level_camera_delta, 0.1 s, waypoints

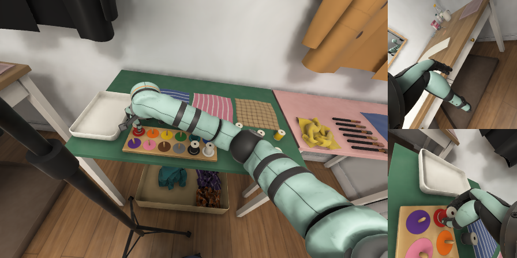R -164 434 372, 0 100 0, -66 0 75, 22, tips 13 20 104, 18 53 106, 4 55 106. L -589 319 -1, 0 100 0, 90 0 -44, 81, tips 13 10 103, 18 -89 104, 3 -89 105. Base. Head -20 32. Camera 486, 8 75 65, 99 -11 0

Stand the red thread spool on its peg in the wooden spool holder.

R500504500501500501486t501512496i499491497m499495498 L500500500 B500500500 E504505
